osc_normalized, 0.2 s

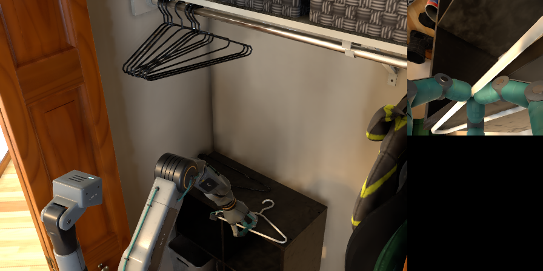R 110 -591 909, -27 -37 -89, 18 -93 32, 1, tips 0 -13 132, 6 4 132, -5 4 132. Camera -693 402 2158, 60 -59 -54, -72 -69 -5

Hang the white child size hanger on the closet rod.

[0.000, -0.002, 0.014, 0.000, 0.000, 0.000, 1.00, 0.000, 0.000, 0.000, 0.000, 0.000, 0.000, 0.000, 0.000, 0.000]
